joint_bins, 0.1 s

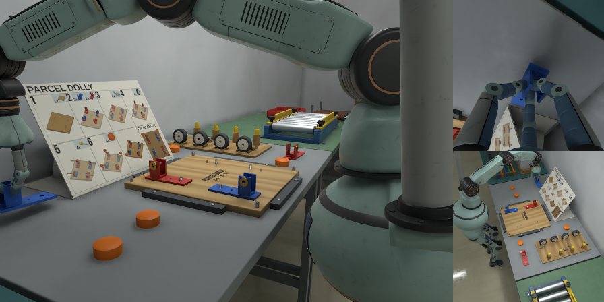R joints -21 59 49 -3 65 27, 616 244 870, 0 1 -100, 100 -9 0, 0, tips 0 -10 144, 6 4 144, -3 4 145. Torso joints 273. Base. Camera -43 635 1114, 41 -88 -24, -90 -43 2

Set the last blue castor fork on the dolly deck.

132 115 143 129 126 137 88 128 128 128 128 128 128 128 128 128 128 128 128 128
